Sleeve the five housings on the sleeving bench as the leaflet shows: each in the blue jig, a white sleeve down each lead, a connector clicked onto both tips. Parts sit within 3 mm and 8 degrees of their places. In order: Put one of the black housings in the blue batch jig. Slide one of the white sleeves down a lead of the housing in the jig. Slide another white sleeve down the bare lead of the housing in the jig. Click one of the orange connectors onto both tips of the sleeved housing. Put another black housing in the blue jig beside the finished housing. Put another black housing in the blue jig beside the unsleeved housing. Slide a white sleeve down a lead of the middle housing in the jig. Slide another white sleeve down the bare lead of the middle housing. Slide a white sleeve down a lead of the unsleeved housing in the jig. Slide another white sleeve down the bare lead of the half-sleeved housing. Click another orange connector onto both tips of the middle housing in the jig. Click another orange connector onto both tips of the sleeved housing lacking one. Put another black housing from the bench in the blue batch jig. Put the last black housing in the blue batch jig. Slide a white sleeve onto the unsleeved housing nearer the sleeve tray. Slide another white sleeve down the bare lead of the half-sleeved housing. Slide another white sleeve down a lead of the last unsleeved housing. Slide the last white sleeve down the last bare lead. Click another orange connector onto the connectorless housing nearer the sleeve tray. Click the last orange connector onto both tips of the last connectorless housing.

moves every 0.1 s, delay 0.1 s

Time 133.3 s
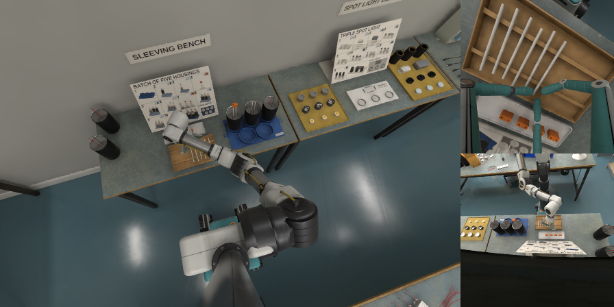C569 R438786371500600500404500472017t500485667i513507667m487508667e512718317

hold
hold
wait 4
R499500499
R499502499
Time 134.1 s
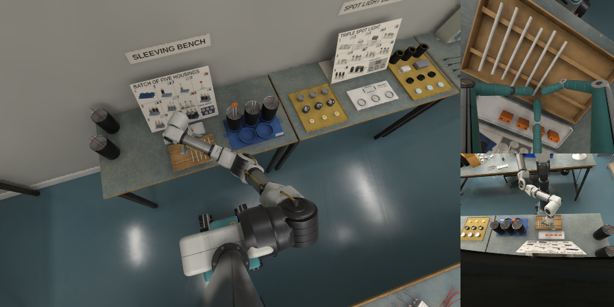C569 R437786371500600500404500472017t500485667i513507667m487508667e512718317

R499505499
R499507498
R500507498
R500506498
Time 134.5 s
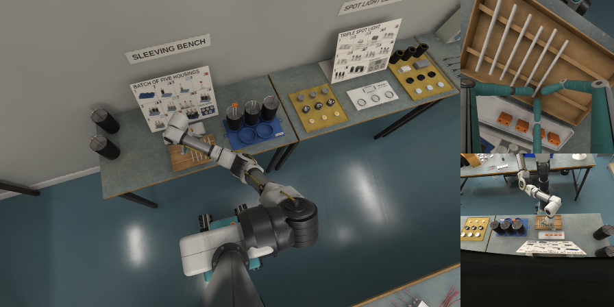C569 R437788371500600500404500472017t500485667i513507667m487508667e512718317

R499503499
hold
hold
Rt500503500i498499500m502499500
Rt500505500i496498500m504497500
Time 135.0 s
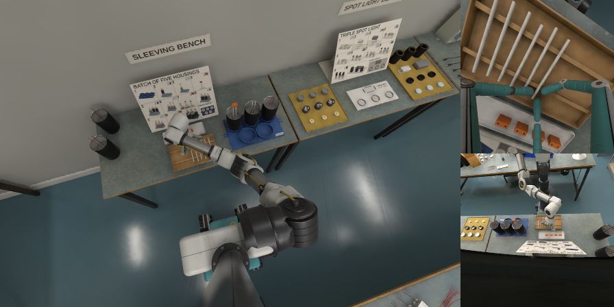C569 R437789371500600500404500472017t500485667i513507667m487507667e511718317

Rt500505500i496498500
Rt500505500i496498500m504498500
Rt500505500i496498500m504498500
Rt500499500i496497500m504498500
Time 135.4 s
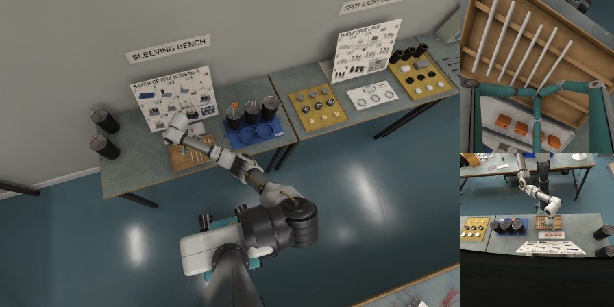C569 R437789371500600500404500472007t500491667i509505667m491505667e511718317

Ri496497500m504497500
Ri496497500m505496500
Rt500503499i499499499m501499498
Rt500506497i496498497m504498496
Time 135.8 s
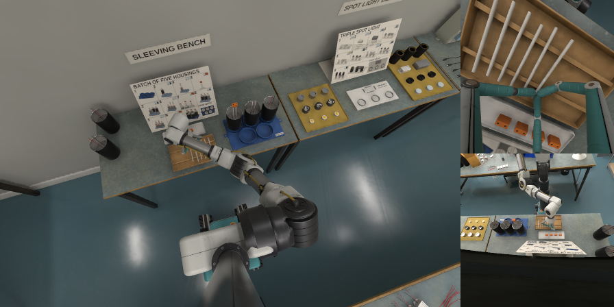C569 R437789371500600500404500472002t500490668i505503668m495503669e511718317

hold
Ri496497497
Rm504497497
hold
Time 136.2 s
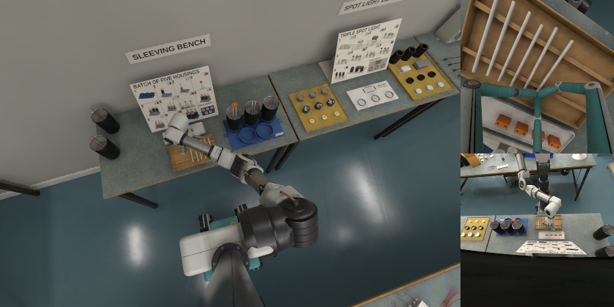C569 R437789371500600500404500472000t500493666i505504667m495504668e511718317

hold
hold
R500499499
R500500499
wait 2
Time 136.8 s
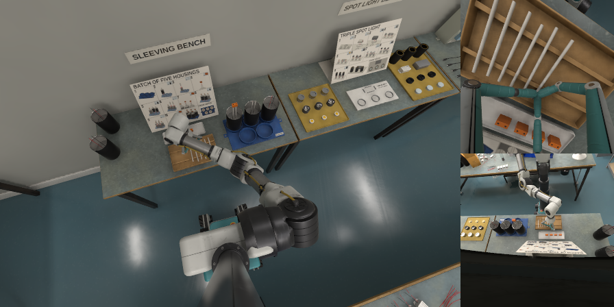C569 R437789371500600500404500472000t500493666i505504667m495504668e511718317

R500497499
R501493499
R505485499502500500500
R511476500506499501500
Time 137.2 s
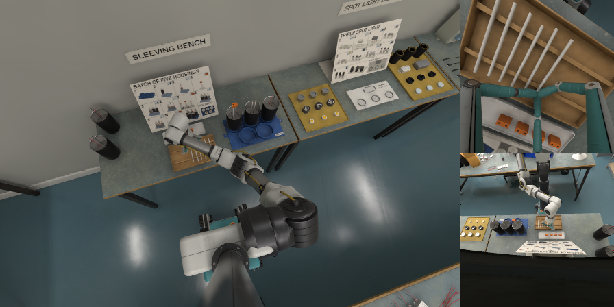C569 R438788371500600500404500472000t500493666i505504667m495504668e512718317

R525468501512498503500
R539463502518497506500
R553459503524495508500
R563456503528494510500
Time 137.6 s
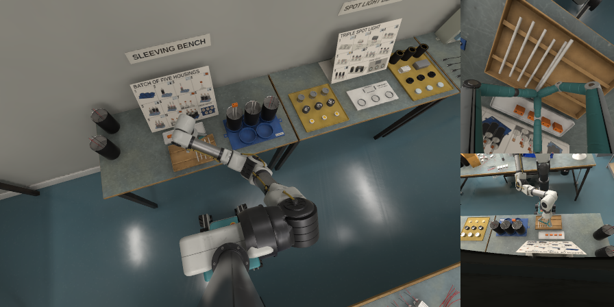C569 R447778373495599515405500470000t500493666i505504667m495504668e523723316

R569455504530494511500
R571455504531494511500
R571456505530494511500
R570456506529494511500
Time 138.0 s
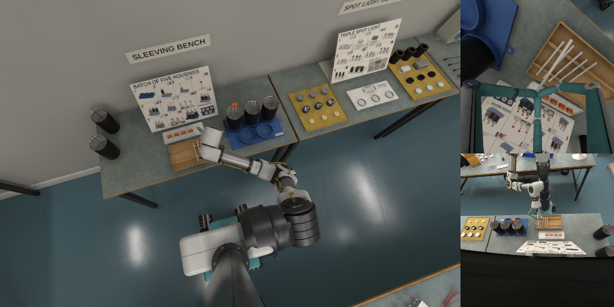C569 R468763377481586547407499463000t500493666i505504667m495504668e555730309

R569456507527495511500
R568455510525495511500
R566456514523495510500
R563456521521495510500
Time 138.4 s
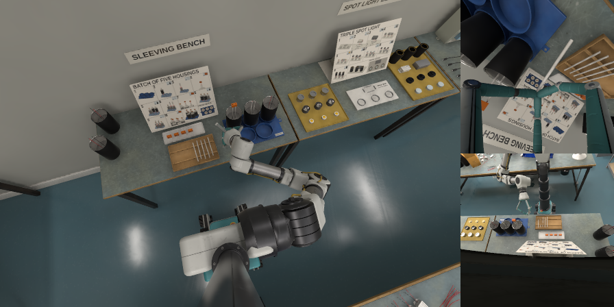C569 R490747382468565568409499458000t500493666i505504667m495504668e588725296

R560457528520496509500
R557457535519496510500
R555458539518496509500
R554458542518496509500e530473473
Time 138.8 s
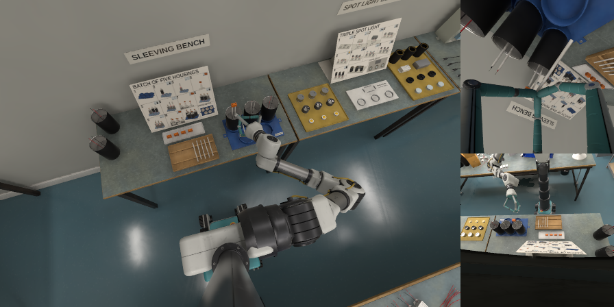C569 R510731393458545579411499453000t500493666i505504667m495504668e612709285

R553458543518496509500
R554459544517497510500
R554459544517497510500
R554459543516497510500
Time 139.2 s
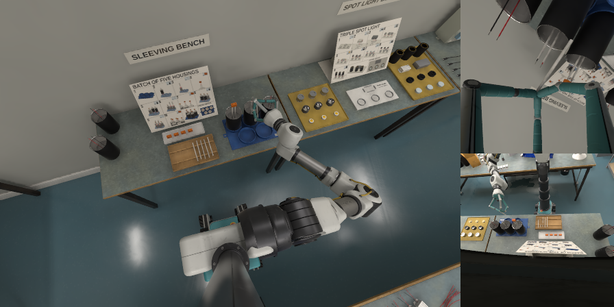C569 R527716408451524584414500449000t500493666i505504667m495504668e620701278

R552462542515497509500
R548466539514498509500
R539475532512498507500
R528484523509499506500
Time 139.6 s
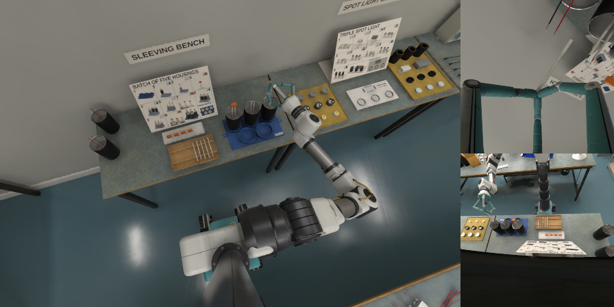C569 R545703422446504584416499446000t500493666i505504667m495504668e618704277

R516493513506499503500
R507498506
R502501501
hold
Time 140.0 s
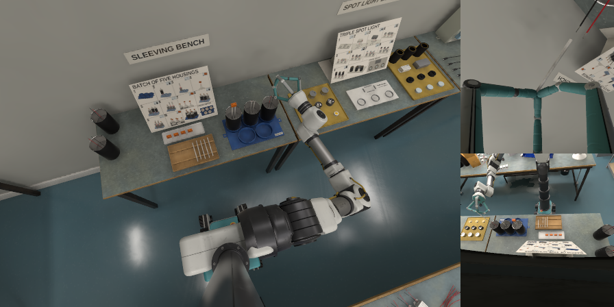C569 R550700427445496583417500445000t500493666i505504667m495504668e614708279

hold
hold
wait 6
R498498498
hold
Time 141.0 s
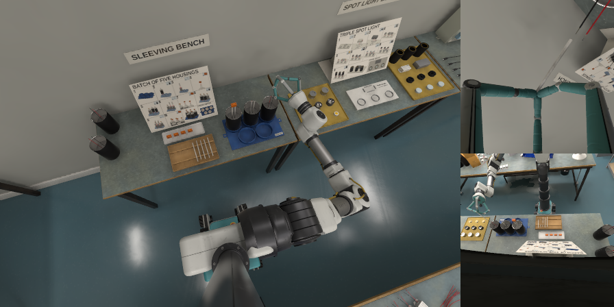C569 R551701427445496584416500445000t500493666i505504667m495504668e614708279

hold
R499498499
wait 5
R499499498
R499500498
R499503498
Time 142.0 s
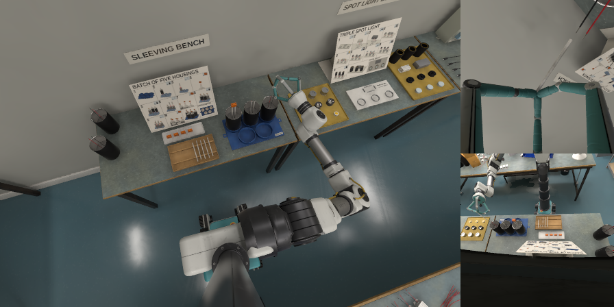C569 R550701427445496584416500445000t500493666i505504667m495504668e614708279

R500505498
R500508498
R499509498
R499509498
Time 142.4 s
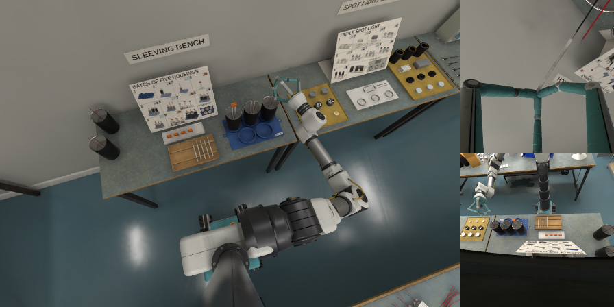C569 R551703427445496584416500445000t500493666i505504667m495504668e613709278

R499508499
R499505499
hold
hold
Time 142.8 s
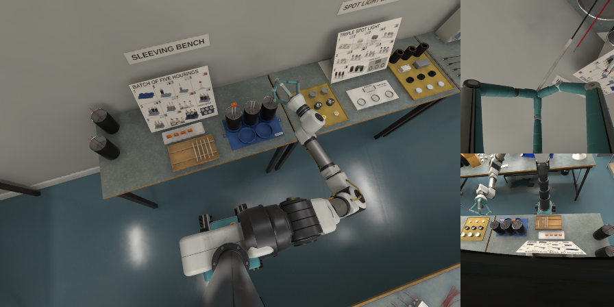C569 R550706427445496584416500445000t500493666i505504667m495504668e612711278

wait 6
R499507498
R500517498
R500532497
R500542497
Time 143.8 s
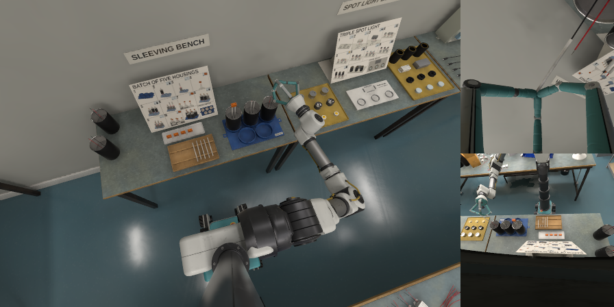C569 R550708427445496583416500445000t500493666i505504667m495504668e611713278

R499547497
R499547498
R499537498
R499526498
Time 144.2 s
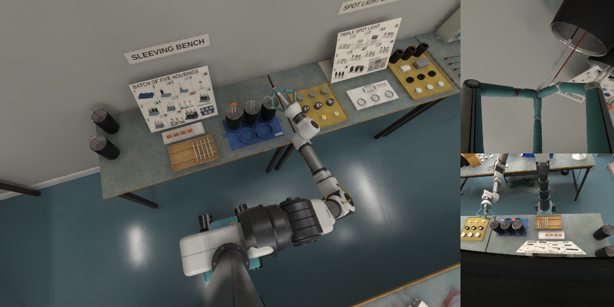C569 R551723426445496584416500445000t500493666i505504667m495504668e604720276

R499513499t500501500i499498498m502498498
Rt500497501i503501499m497501499
Rt500494502i506502500m494503500
Ri506503501m494503500
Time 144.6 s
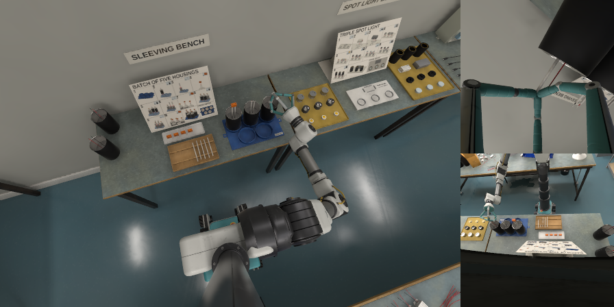C569 R551730426445496583416500445002t500492666i506504667m495504668e601723276

Rt500496501i504502501
Rt500499500
hold
hold
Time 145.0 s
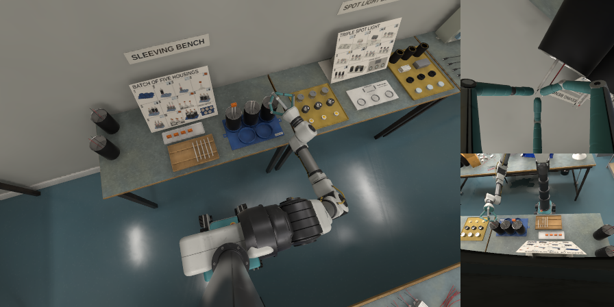C569 R551730426445496584416500445014t500486668i511507668m489507668e601723276

hold
R500498496
R500498493t500499500i502501500m498500500
R496500485497501498500
